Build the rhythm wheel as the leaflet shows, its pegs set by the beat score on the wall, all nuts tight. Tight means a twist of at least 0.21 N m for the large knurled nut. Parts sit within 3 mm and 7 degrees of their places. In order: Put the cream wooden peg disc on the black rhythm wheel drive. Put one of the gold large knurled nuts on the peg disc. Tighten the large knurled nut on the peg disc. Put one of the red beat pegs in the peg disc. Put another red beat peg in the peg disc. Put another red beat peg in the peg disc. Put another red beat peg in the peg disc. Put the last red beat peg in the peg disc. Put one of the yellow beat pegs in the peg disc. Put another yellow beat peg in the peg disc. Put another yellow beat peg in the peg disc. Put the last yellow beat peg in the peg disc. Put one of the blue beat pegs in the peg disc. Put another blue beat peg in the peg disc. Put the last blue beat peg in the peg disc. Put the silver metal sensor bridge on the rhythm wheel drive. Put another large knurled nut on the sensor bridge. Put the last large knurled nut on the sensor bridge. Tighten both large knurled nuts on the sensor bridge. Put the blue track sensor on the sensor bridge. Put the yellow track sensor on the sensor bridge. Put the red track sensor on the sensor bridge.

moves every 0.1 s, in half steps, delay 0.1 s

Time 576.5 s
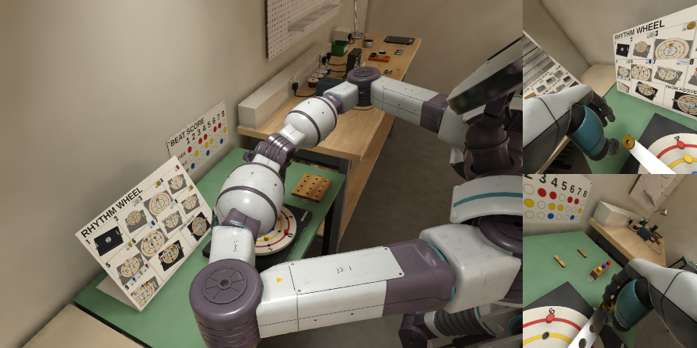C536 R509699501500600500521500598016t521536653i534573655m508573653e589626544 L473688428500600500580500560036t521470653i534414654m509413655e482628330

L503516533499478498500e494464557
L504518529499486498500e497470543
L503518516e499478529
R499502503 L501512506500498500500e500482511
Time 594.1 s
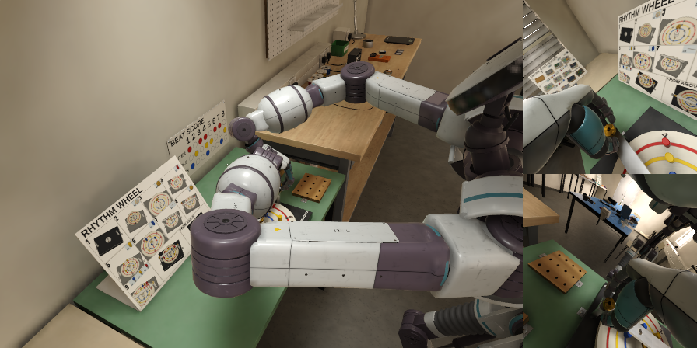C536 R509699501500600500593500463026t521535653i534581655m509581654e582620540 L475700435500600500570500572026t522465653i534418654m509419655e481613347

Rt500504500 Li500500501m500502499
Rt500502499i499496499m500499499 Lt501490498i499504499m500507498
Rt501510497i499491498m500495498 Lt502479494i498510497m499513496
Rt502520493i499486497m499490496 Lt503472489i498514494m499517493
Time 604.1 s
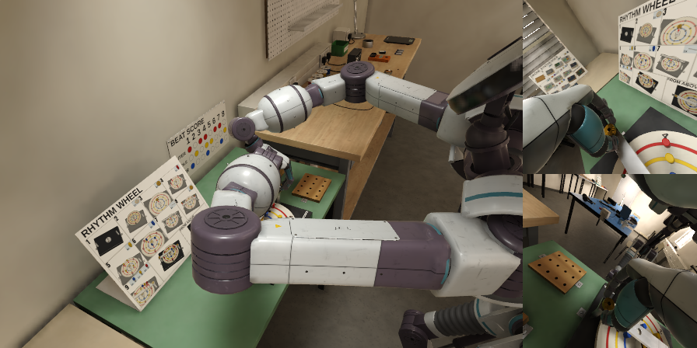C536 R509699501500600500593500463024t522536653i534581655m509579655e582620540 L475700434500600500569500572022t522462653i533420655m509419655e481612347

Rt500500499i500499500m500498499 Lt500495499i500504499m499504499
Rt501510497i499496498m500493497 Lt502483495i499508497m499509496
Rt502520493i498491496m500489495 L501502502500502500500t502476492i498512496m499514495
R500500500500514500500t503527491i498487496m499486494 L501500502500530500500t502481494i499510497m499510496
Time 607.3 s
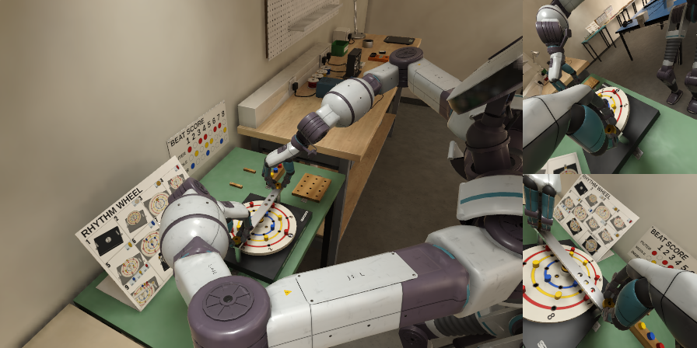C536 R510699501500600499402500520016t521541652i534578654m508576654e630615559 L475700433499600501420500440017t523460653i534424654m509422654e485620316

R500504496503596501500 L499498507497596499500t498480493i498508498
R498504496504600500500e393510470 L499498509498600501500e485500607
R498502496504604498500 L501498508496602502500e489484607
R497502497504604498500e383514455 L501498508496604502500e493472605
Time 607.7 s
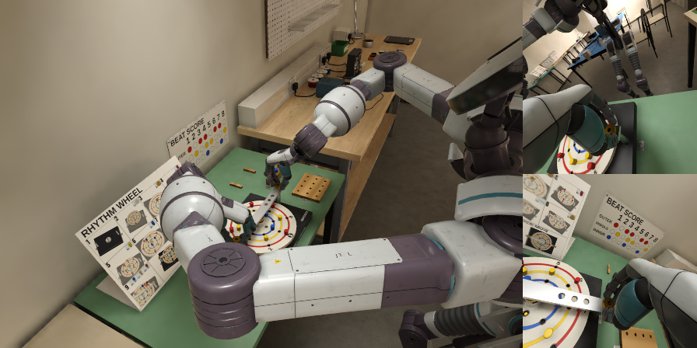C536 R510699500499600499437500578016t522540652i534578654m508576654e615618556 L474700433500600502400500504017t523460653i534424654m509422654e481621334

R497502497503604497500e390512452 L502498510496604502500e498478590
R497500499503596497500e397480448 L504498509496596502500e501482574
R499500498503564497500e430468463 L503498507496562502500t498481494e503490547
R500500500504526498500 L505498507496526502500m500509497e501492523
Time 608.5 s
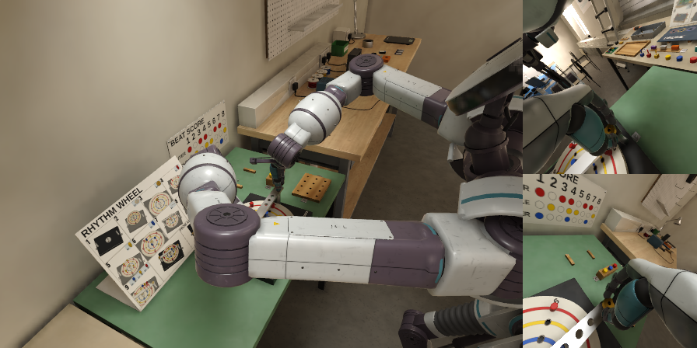C536 R510699500500600500506500600016t522540652i534578654m508576654e590616545 L474700434500600500428500570017t522460653i534423654m510421654e481616354

Rt499500500i500501500m500501500 Lt500501500i500499500m499500500
Rt500499500 Lm500499500
Ri499501500 Lt500501500i499499500
Rt500499500m500501500 Lm500499500
Rt500497500i500503500m500503500 Lt499502500i500498500m500497500
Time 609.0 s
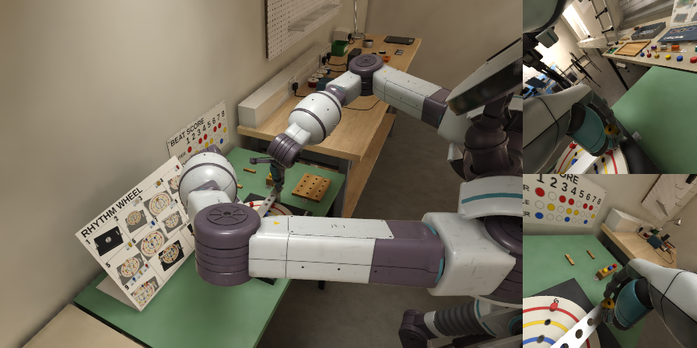C536 R510699500500600500506500600020t521538653i534580654m508578655e590616545 L474700434500600500428500570021t523462653i534421655m509420655e481616354

Rt500492500i500507500m500509500 Lt499507500i500493500m500494500
Rt500492500i500509500m501510499 Lt498509500i500492500
Ri500505500m501507500 Lt499506500
Rt500498500i500500501m501502500 Li500498500
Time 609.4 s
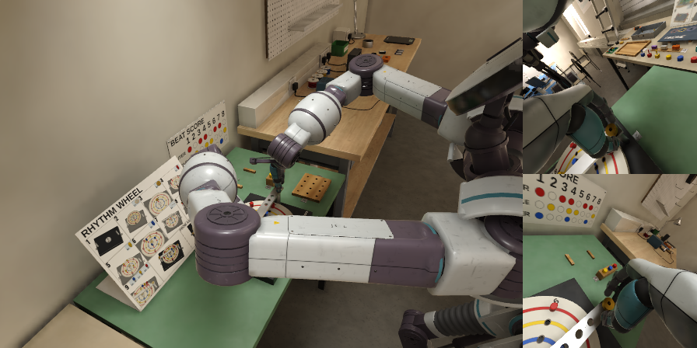C536 R510699500500600500506500600033t521532653i534586654m508585654e590616545 L474700434500600500428500570033t522468653i534415655m509415655e481616354

Ri500498500m500499500 Li500501500
R500500500500494500500i500498500 L500500500500494500500
R501502502500460500500m500499500e531486517 L500500500502460499500
R503502503499422498500 L499500498502422499500
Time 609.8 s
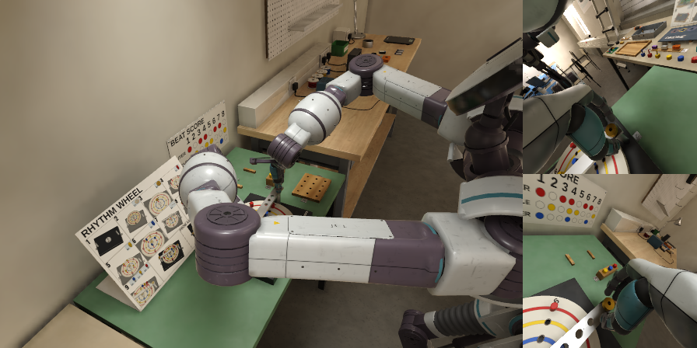C536 R510699500500600500504500600036t521530653i534586654m509587654e590616545 L474700434500600500427500569037t522471653i534414655m509414655e481616354

R505500502499402498500e590476542 L498500496502402499500e500512428
R504500500498398501500 L500498496502398499500
R503498503496396502500e612486543 L501496497502396499500e506502408
R504502505496396502500 L500500496503396497500
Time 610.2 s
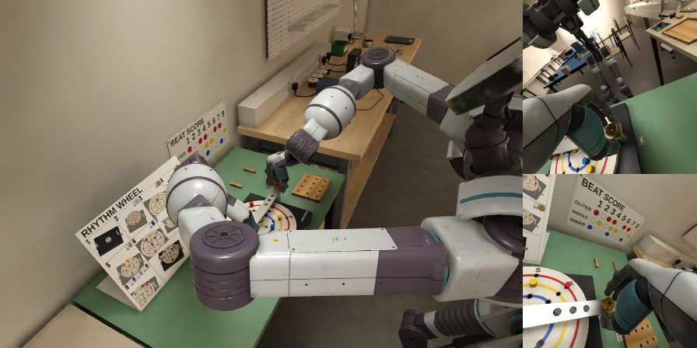C536 R510699500501600501446500584036t521530653i534586654m509586654e605612552 L474700434499600499401499515036t522471653i534414655m509414655e481618342

R502498504496398502500e605492531 L499498498504400498500e515496398
R503502503496404502500 L498500496504406498500
R502498504496414502500e566486513 L501498497504414498500e520488411
R502502504496422502500 L501500497504424498500
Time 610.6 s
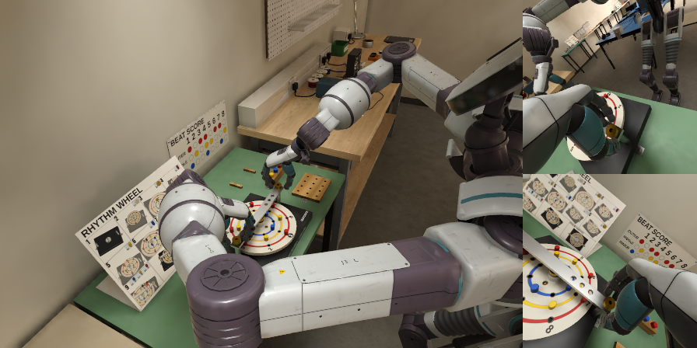C536 R510699500501600501404501529036t521530653i534586654m509586654e624610558 L474700434499600498415498448036t522471653i534414655m509414655e483618323

R497498503496428502500e522466499 L502498499504430500500e521480432
R499502503496436500500e506462498 L502500499504438500500
R501498502496444500500i500495499 L501498497504444500500
R504500498496448500500i500493499 L501498497503448501500
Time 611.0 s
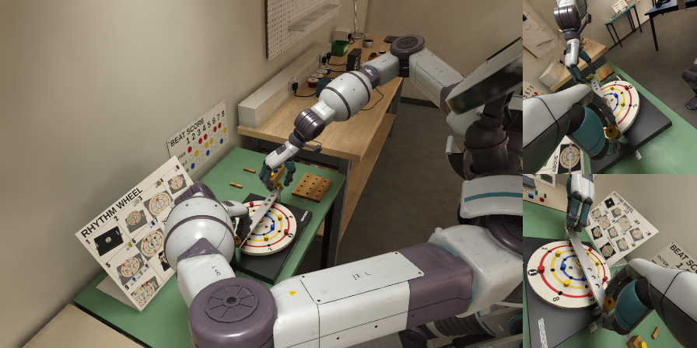C536 R510699502500600502402500478039t521530653i533591655m509586654e629604558 L475700434500600499451499413036t522471653i534414655m509414655e487614310

R504500494497448499500i501491499e500530504 L504500498502450499500e512468473
R504500489497446497500i501489498e504560509 L504496498503450501500
R508500488497446497500i503487498e499576507 L504496498503452501500
R512500486495446498500i505486498e493568503 L504494498503452501500e512462493
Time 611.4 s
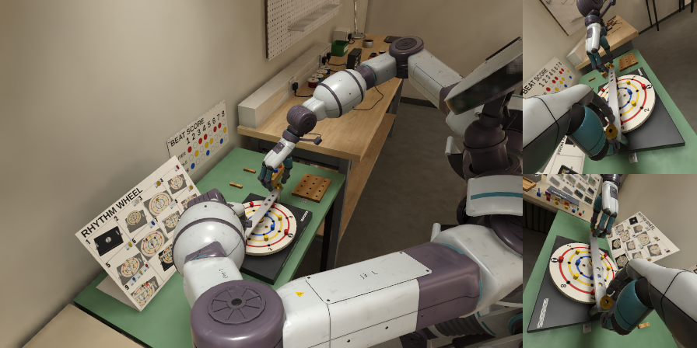C536 R508699503499600502415500447039t521530653i530593655m509586654e629608559 L475701434501600499485499401036t522471653i534414655m509414655e489607305

R514500483497444497500i506485497 L505500496500452500500e505494487
R518500481496442495500i506484497 L507498495501450502500e503510488
R521500478497438493500i506482497 L507494495501450502500
R527498477497436493500i507482496 L508496494501448502500
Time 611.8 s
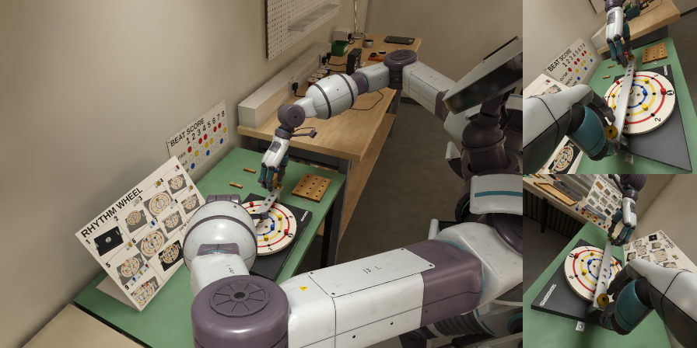C536 R506699505497600502436499423039t521530653i528592655m509586654e626618559 L474701434501600500519499402036t522471653i534414655m509414655e491603303

R531500476496434491500i508481496 L509496496499448503500i500499500
R536500478496426491500e441520484 L509496496499440503500
R541500478498412490500i509482496e430516478 L510490498501428502500
R525496492499406494500i504494498e413514470 L511492500501418502500
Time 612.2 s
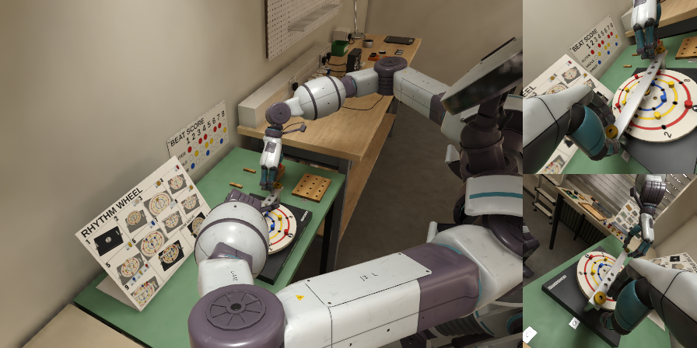C536 R506700503498600501470500405033t521530653i532581653m509586654e617622557 L474701434501600500555499416037t522471653i534414655m509414655e490606303

R501498502499402494500i501498499e398508461 L502496504499410503500
R487506501499396494500i500508502 L494508507498402501500
R488506498500394496500i498511503e394492450 L493508505498398501500e470508607
R496500495500394496500e402476449 L501502502497398499500e473506614
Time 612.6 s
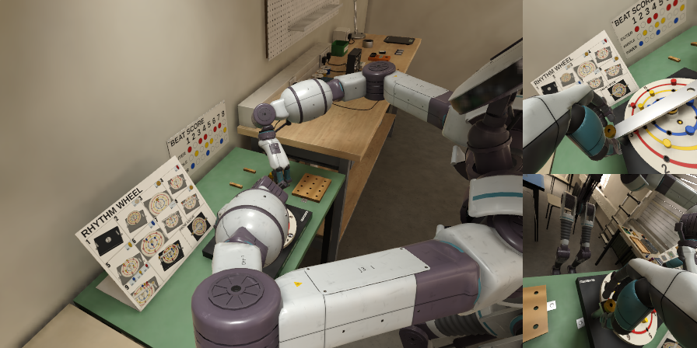C536 R510699502498600500536500407031t521530653i537576652m509586654e601625550 L475700434501600501593500464037t522471653i534414655m509414655e486610314

R500492496503394497500i497506502 L506496499496398500500
R503494497503404497500e432482458 L506498499496396500500e482520615
R499498498503440497500i499501500 L502502504496396500500e488510608
L500502504496406500500e496474602
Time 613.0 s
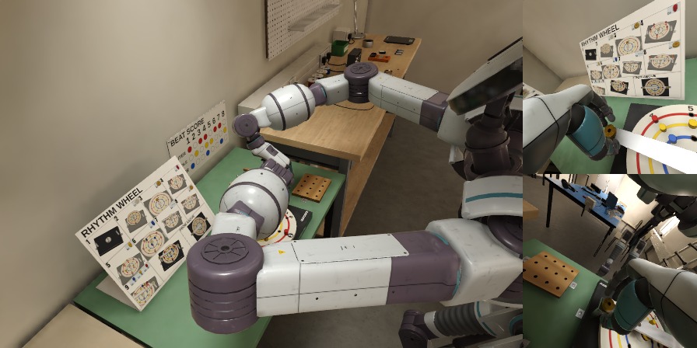C536 R509699501499600499588500453036t521530653i533587655m509586654e585621542 L475700434501600502594499535037t522471653i534414655m509414655e482613334

R498500501 L502500504493442499500
Le501480532
hold
hold
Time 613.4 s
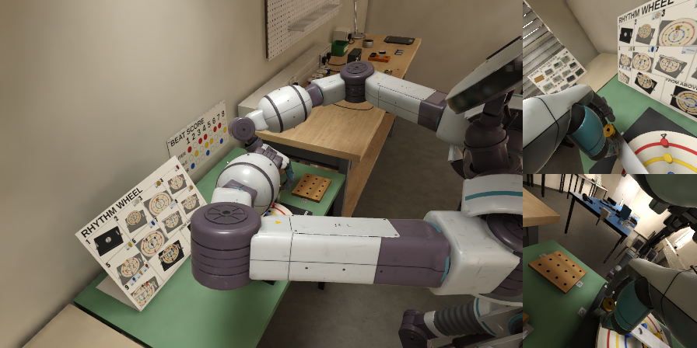C536 R509699501500600500593500462036t521530653i533586654m509586654e582620540 L475700435500600500570500572037t522471653i534414655m509414655e481610348

L499500498500500500500
Rt500499500 Lm500501500
Rt500503500i500497500m500497500 Lt500496500i500504500m500504500
Rt500506500i500493500m500493500 Lt500493500i500507500m500506500
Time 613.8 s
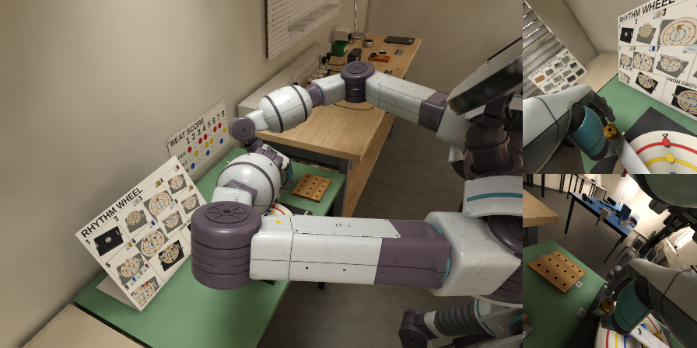C536 R509699501500600500593500462036t521530653i533586654m509586654e582620540 L475700434500600500570500572037t522471653i534414655m509414655e481609348

Rt500510500i500490500m500490500 Lt500490500i500510500
R500500500t500503500i500499500m500499500 Lt500496500i500505500m500506500
Rt501512497i500495498m499495498 Lt500497500i500504500m500500499
Rt502521493i499491496m499491495 Lt500499499m500502499
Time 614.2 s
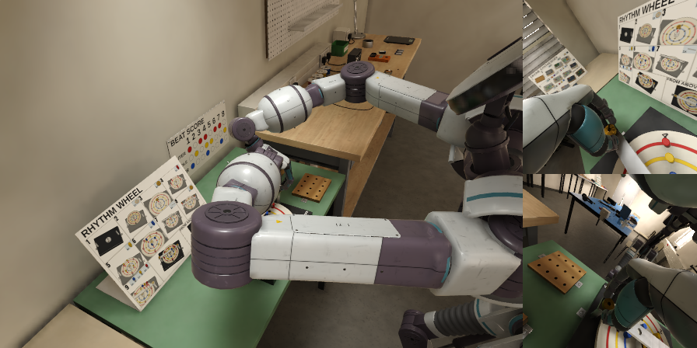C536 R509699501500600500593500462022t521537653i533579655m509579655e582620540 L475700434500600500570500572022t522462653i534421655m509419655e481609348

Rt503527490i498487495m499487494 Lt501487496i499508498m499507497
Rt503524491i498488496 Lt502477492i498512496m499513495
R500500500500524500500t503525491i498487496m500488496 L503500501500524500500t502479494
R503502501501564502500i498486496 L502500499500564500500t502478492i498512495m499512495e504478453
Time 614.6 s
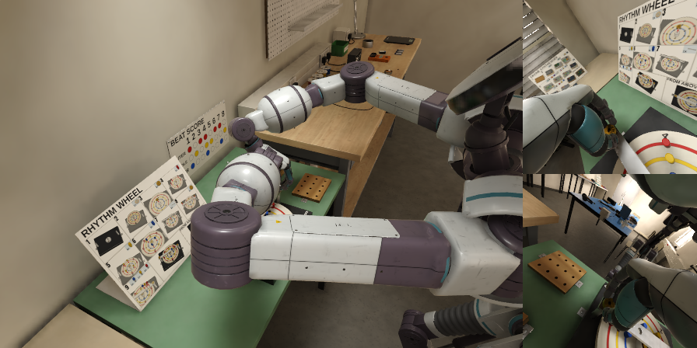C536 R509699501500600500593500462016t522541651i533579653m508578653e582620540 L475700434500600500570500572018t522460652i534423655m509421654e481609348

R503502503501592502500e562512539 L502500499500592500500t501482494i498510496m499511496
R505504502501602502500 L502500499500602500500t502479493i498511497m499511496
R503504501498604501500e588506547 L501500497500604500500t502476491i498512496m500513495e514482396
R503504501498604501500 L500500496503604501500t502474490i498513495m500514494
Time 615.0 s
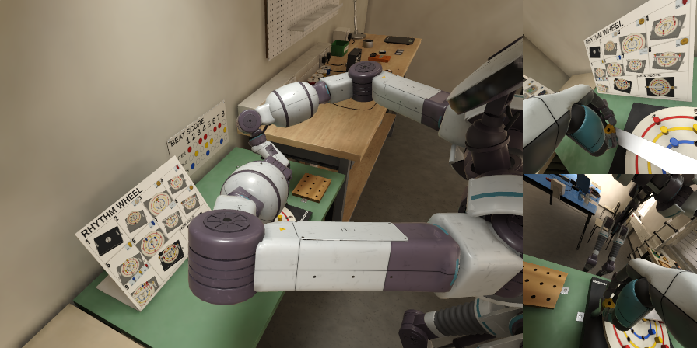C536 R509699501500600501559501419016t520541652i534577654m509577653e592622546 L475700435500600499597500524016t522459652i534424654m508421654e482605336

R504504500498604501500e604496544 L498500496503602501500t502475491i498512496m500513495e525492387
R504504500499604503500 L497500497502602499500t502476491i498511496
R504504500499598503500e599484533 L497498497502598499500e528490409
R504506500499590503500 L495500498504588498500t501477492i498510497m500511496
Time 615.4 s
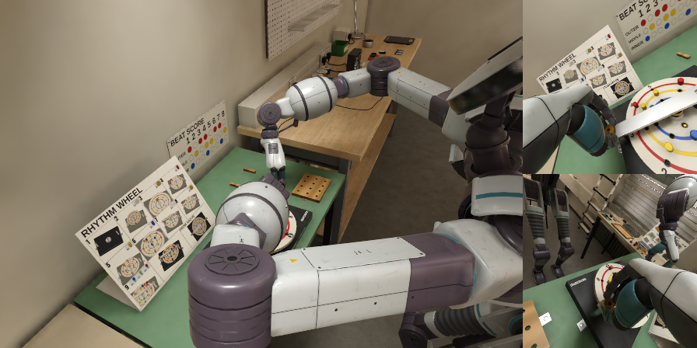C536 R509699502501600501490502401016t520541652i534577653m509577653e611621555 L476700434500600498589499454016t522460652i534425654m508422654e487603315

R504506498499580503500e571472517 L496500500504580498500t501479493i498509497e520478456
R504504498499566503500 L496498500504566498500m500510496
R504506498499554503500 L494500501502552499500t501480493i498509497
R504506498499548503500e528474505 L494500502502546499500t500481493i498508497e505458511
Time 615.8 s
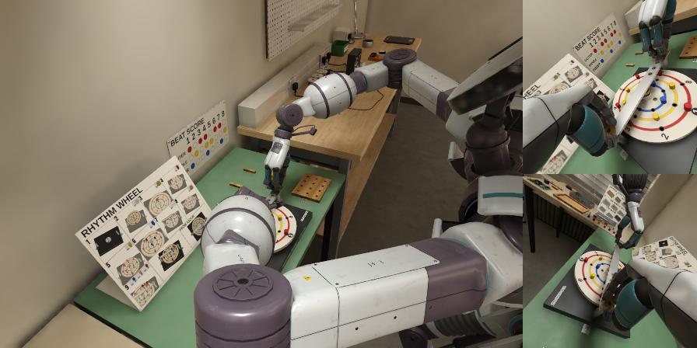C536 R510699502501600501438501422015t520541652i534577653m509577653e625616558 L476700434500600499550499413016t522460652i534425654m509422654e491599306

R502506499499546503500t506525491i498488496 L494500502502544499500m500509496
R503506501500544500500 L494498502500544500500
R502506499500542500500 L494498502499542498500t501477492i499509497m500510496e496524495
R504506498502542499500e514502503 L494498502499542498500t501475492i499510497m499511496e493562479
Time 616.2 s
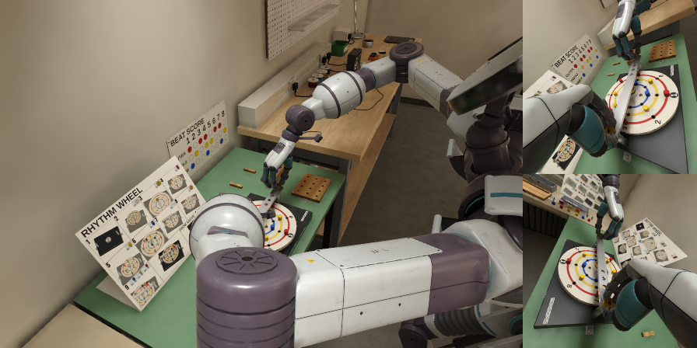C536 R510699501500600500416500446015t520541652i534577654m509577653e629610559 L476700433499600500520500402017t522460652i533425654m509422654e491592308

R504506498502544499500e518524505 L494498502501542497500t501474491m499511495e492584475
R502506499502544499500t506524491 L495498504502544499500t501475491
R502506499501550502500 L495498504502548499500t500476492
R502506499501558502500 L495498504502556499500t500478492i498509497m500510496
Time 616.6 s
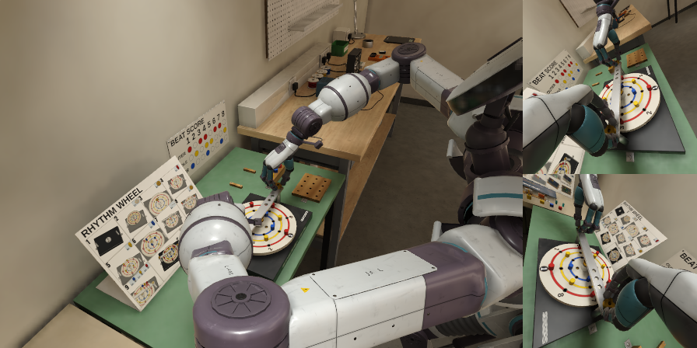C536 R510699501501600500404500473015t520541652i534577654m509577653e632612559 L475700433500600499490499400016t523460652i534425654m509422654e490605304

R502506499501564502500 L495498504500564500500
R501504497502572499500e465514493 L493498505500572500500t499479493i498508497m500509496
R501504497502584499500 L494498507499582498500
R501504497503592501500e426510484 L494498507499592498500t499480493e474526585
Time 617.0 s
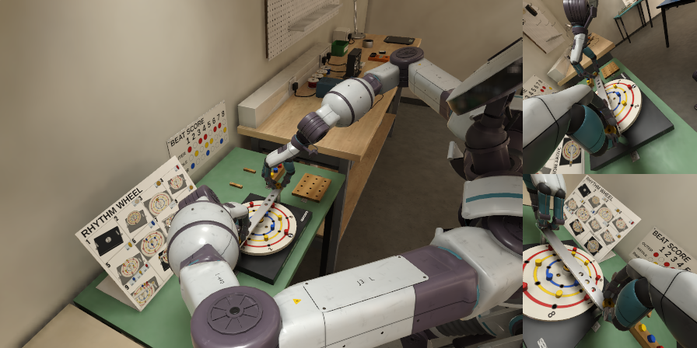C536 R510699501500600499401500517015t521542652i534578654m509577653e629615559 L475700433499600500449500414016t523460652i534425654m509422654e487615309

R498504496503598501500 L497500508497598499500e474516601
R498502496504602498500 L498498510498602501500
R497502497504604498500e382512459 L498498510498602501500t499478492i498509497m499510496e481504608
R497502497504604498500 L499498509497604499500e487496610
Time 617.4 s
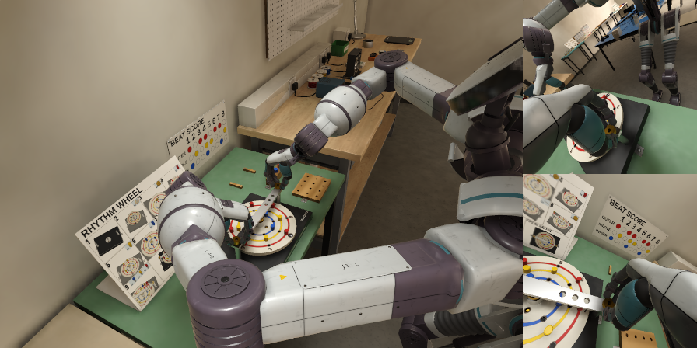C536 R510699500499600498434501575015t522542652i534578654m509577653e613618555 L474700433499600501406500465017t523460652i534424654m509422654e483620326

R497500499504604498500e391502449 L502498510496604502500t499477492i498510497m499511496e490480609
R497500499503588497500e405474452 L502498510496604502500e497474599
R498500501503552497500 L504498509496602502500e499476590
L504498509496588502500e501484569
